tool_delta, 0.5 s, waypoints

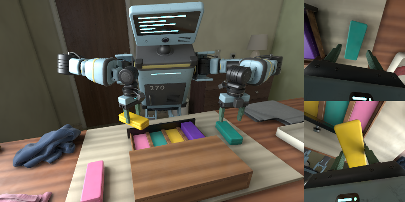R -106 357 642, -1 100 0, -62 0 -78, 58. L 347 371 622, 0 100 1, 100 0 6, 76. Base. Camera 1277, -2 39 92, 100 5 0

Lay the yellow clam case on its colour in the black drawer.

R667435499501500568496 L500504524500499501500 B500500500
